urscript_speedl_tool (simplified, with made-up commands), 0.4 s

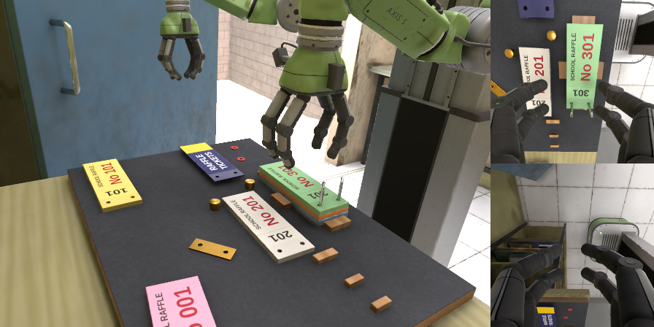R -152 219 981, 7 99 -12, 83 0 55, 23, tips 18 -20 147, 18 20 147, -18 20 147, -18 -20 147. L 101 218 513, 0 100 0, 86 0 51, 64, tips 18 40 147, 18 -40 147, -18 -40 147, -18 40 147. Base. Camera 1235, 2 43 90, 100 -6 0

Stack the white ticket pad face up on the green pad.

right: speedl(in_tool([0.000, -0.001, 0.000, 0.00, 0.00, 0.00]), a=5)
right: rq_move(208)
right: set_thumb([0.000, 0.000, 0.000])
right: set_index([0.000, 0.000, 0.000])
right: set_middle([0.000, 0.000, 0.000])
right: set_ring([0.000, 0.000, 0.000])
left: speedl(in_tool([-0.069, -0.162, 0.053, 0.02, 0.00, 0.06]), a=5)
left: rq_move(126)
left: set_thumb([0.000, 0.000, 0.000])
left: set_index([0.000, 0.000, 0.000])
left: set_middle([0.000, 0.000, 0.000])
left: set_ring([0.000, 0.000, 0.000])
set_base([0.000, 0.000, 0.000])
